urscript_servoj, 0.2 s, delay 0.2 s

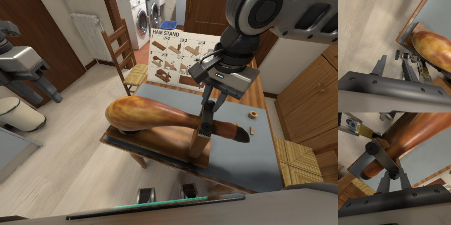R joints 100 47 -84 129 103 -96 -49, 319 -143 1019, 0 0 -100, 74 67 0, 25. L joints 94 71 -75 119 100 -106 -133, 359 301 1043, 0 1 -100, -4 -100 -1, 44. Torso joints 401. Base. Head -5 53. Camera 114 -7 1266, 60 -5 -80, -9 -100 0
servoj([1.7440, 0.8131, -1.4705, 2.2496, 1.8031, -1.6687, -0.8522]) # right
rq_move(197) # right
servoj([1.6419, 1.2341, -1.3058, 2.0685, 1.7536, -1.8579, -2.3180]) # left
rq_move(153) # left
set_torso([0.401])
set_base([0.000, 0.000, 0.0000])
set_head([-0.0887, 0.9252])

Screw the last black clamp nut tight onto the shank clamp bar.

servoj([1.8003, 0.8123, -1.5289, 2.2471, 1.8218, -1.6353, 0.1044]) # right
rq_move(209) # right
servoj([1.6427, 1.2341, -1.3053, 2.0684, 1.7545, -1.8592, -2.3176]) # left
set_base([0.000, 0.000, -0.0003])
